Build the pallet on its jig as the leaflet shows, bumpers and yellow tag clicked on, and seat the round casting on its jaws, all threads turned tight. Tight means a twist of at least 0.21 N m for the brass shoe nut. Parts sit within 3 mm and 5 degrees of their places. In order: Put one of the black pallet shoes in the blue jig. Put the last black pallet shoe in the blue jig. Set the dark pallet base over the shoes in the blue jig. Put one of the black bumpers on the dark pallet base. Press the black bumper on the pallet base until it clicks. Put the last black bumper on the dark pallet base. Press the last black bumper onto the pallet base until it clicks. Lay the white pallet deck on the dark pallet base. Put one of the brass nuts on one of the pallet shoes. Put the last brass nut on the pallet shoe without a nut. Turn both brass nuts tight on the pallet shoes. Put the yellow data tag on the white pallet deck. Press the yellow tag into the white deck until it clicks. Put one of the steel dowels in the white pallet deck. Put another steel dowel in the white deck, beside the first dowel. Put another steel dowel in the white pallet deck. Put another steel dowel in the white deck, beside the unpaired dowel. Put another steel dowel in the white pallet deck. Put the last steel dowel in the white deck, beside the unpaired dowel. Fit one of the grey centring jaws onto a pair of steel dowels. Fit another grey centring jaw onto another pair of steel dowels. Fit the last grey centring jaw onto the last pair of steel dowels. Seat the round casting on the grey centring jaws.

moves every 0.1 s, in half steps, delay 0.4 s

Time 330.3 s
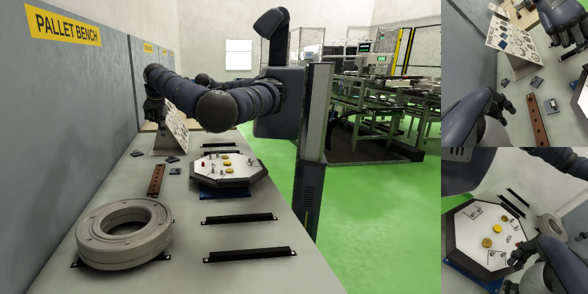C520 R486573528501600497508497400022t515528624i524565625m507565625r490540566l479539560e500544624 L445564482500600500530500404042t515495625i515421626m506457574r490460566l479461560e495529393

R494500609504538498500 L519574558502518499500t499500500i500501500m500499500l500501500
R496500608504538498500 L517566550502514499500t500499500i500502500m500499500
R495500607502538499500 L511550537501510502500t500493499i500505499m500500499r500500499l501500499
R494500605503536501500 L508530523t500499500i499500500m500500501r499500500l501500500
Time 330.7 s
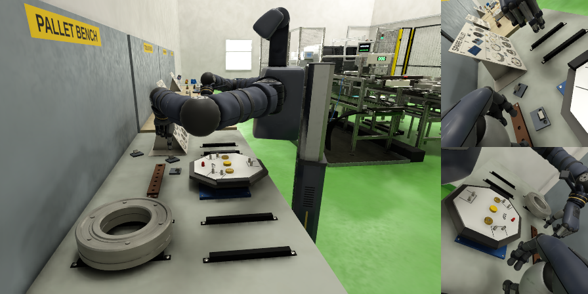C520 R485573552500600497481497402022t515528624i524565625m507565625r490540566l479539560e521542643 L449582496500600500511500401026t515482625i515426626m506457574r490460566l479461560e485533400

R495500607503534501500 L506514511500502500500t500498500i500498500
R495500607502534499500 Lm500500501r500500501
R493500607502532499500
R493500603502528499500 L500500500
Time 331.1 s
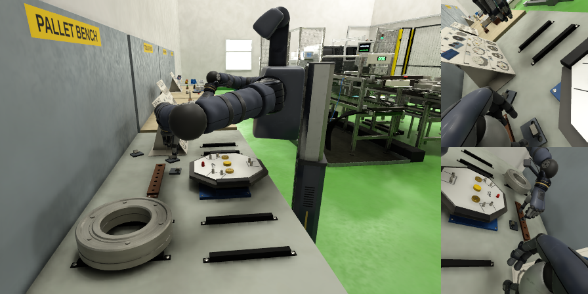C520 R483573576501600498454499411022t515528624i524565625m507565625r490540566l479539560e544539654 L452596506500600500502500400022t515480624i515430625m506456573r490460566l479461559e477537408

R495500598503524501500
R496500583503518501500
R496500565500512500500
R496500540500508500500
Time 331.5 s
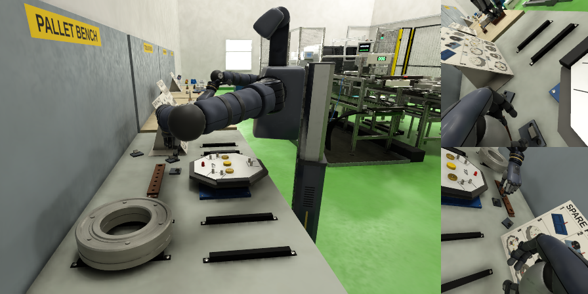C520 R482573600500600499433500426022t515528624i524565625m507565625r490540566l479539560e563536656 L453597507500600500501500400023t515480624i515427625m506456575r490460566l479461560e476538409

R500500521
R499500507
hold
hold
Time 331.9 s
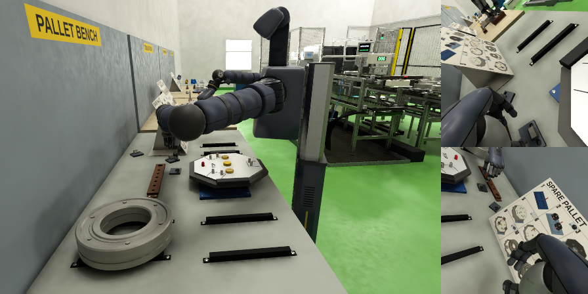C520 R481573616500600499424500435022t515528624i524565625m507565625r490540566l479539560e572533656 L453597507500600500501500400023t515480624i515427625m506456575r490460566l479461560e476538409

L500508500
L499516498
L501530497
L501542497
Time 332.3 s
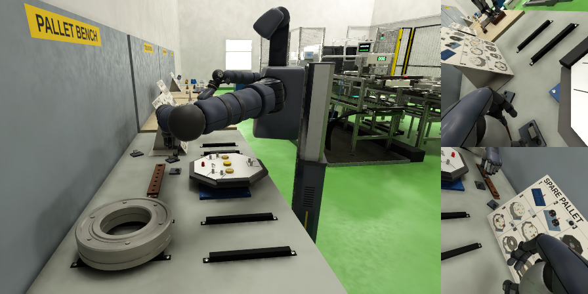C520 R481573618500600500424500435022t515528624i524565625m507565625r490540566l479539560e573533656 L453597507500600500501500400023t515480624i515427625m506456575r490460566l479461560e476538409

L499544498
L500540500
L500532500e497506504
L500522500
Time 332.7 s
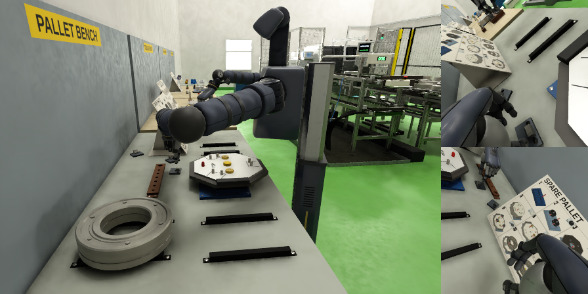C520 R481573618500600500424500435022t515528624i524565625m507565625r490540566l479539560e573533656 L453602507500600500501500400023t515480624i515427625m506456575r490460566l479461560e476540409

hold
L502504499
Lt500496500i500503500
L500500500t500495500i500504500
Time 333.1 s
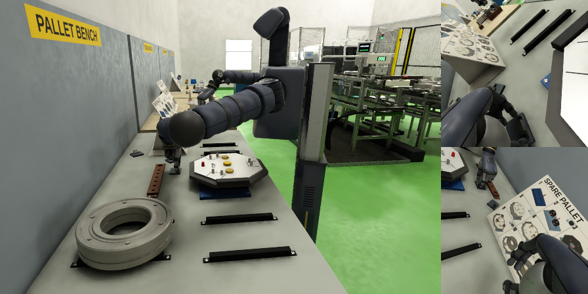C520 R480573618500600500424500435022t515528624i524565625m507565625r490540566l479539560e573533656 L453610507500600500501500400023t515480624i515427625m506456575r490460566l479461560e476543410

Lt500495500i500504500
Lt500496500i500504500
Lt500496500i500504500
Lt500496500i500504500
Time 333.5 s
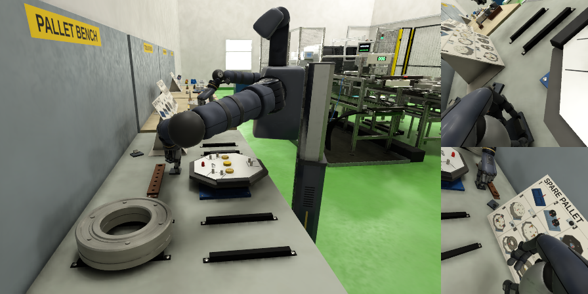C520 R481573618500600500424500435022t515528624i524565625m507565625r490540566l479539560e573533656 L453611507500600500501500400021t515478624i515428625m506456574r490460566l479461560e476543410

Lt500496500i500504500
Lt500496500i500504500
Lt500496500i500504500
Lt500501500i500505500
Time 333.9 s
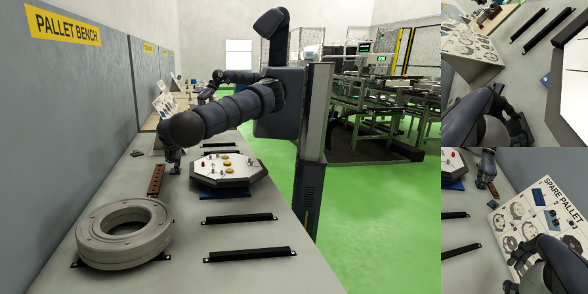C520 R481573618500600500424500435022t515528624i524565625m507565625r490540566l479539560e573533656 L453610507500600500501500400013t515473624i516433625m506456574r490460566l479461560e476543410

Lt500499500i500501500
Lt501483494i502516494m500500498r500500498l500499499
Lt504466485i506530485m500500497r500500497l500500497
Lt506456476i509540476m500500497
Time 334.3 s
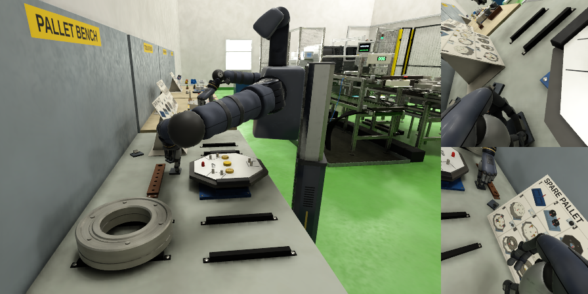C520 R481573618500600500424500435022t515528624i524565625m507565625r490540566l479539560e573533656 L453610507500600500501500400008t516469625i516437626m506456574r490460566l479461560e476543410

Lm500500497r500500497l501500497
Lm500500497r500500497l501499497
Lt505459477m500500497r500500497
Lm500500497r500500497l500500498
Li509540476m500500497r500500497l500500498
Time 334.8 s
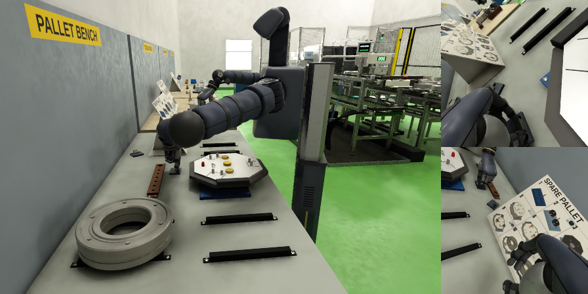C520 R480573618500600500424500435022t515528624i524565625m507565625r490540566l479539560e573533656 L453611507500600500501500400005t516467624i516439625m506456572r490460564l479461557e476543410

L500498500
L500490500m500500497r500499498l500499498
L503478501500504500500
L512458501500512500500
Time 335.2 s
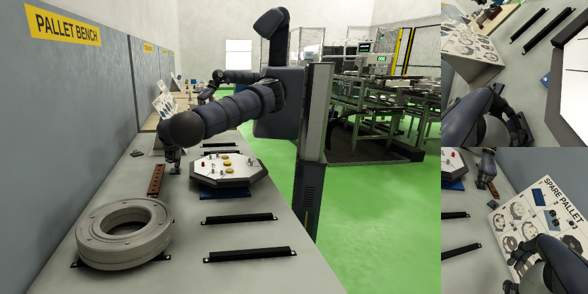C520 R480573618500600500424500435022t515528624i524565625m507565625r490540566l479539560e573533656 L453611507500600500501500400004t515466624i515439625m506456568r490460560l479460554e476543410

L524438499500522500500m500499498r499499499l500499499
L542428498500536500500
L558428499498548501500
L565434500498554501500m500500499r500499499
